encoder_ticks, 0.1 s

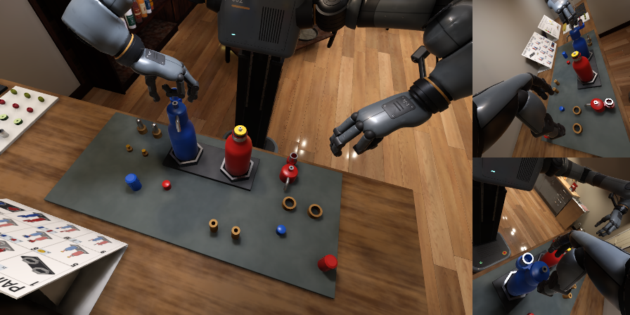R joints 91 70 -69 99 140 -82 -65, 508 -122 288, 0 1 -100, -42 91 1, 67, tips 17 5 123, 27 88 125, 6 88 125, -13 40 67. L joints 59 96 -40 104 125 -71 -33, 539 318 309, 0 0 -100, -51 86 0, 68, tips 16 -4 123, 27 -89 124, 6 -89 125, -13 -41 66. Torso joints 720. Base. Camera 910 147 704, -54 -13 -83, -28 96 4
3083,2849,1258,3174,3638,1114,1307,67,17,5,123,27,88,125,6,88,125,-13,40,67,2718,3145,1596,3236,3473,1237,1671,68,16,-4,123,27,-89,124,6,-89,125,-13,-41,66,720,0,0,2048

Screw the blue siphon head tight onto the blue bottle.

3078,2849,1257,3177,3635,1119,1306,67,17,5,123,27,89,125,6,89,125,-13,40,67,2718,3145,1596,3236,3473,1237,1671,69,16,-4,123,27,-89,124,6,-89,125,-13,-41,66,720,0,0,2048
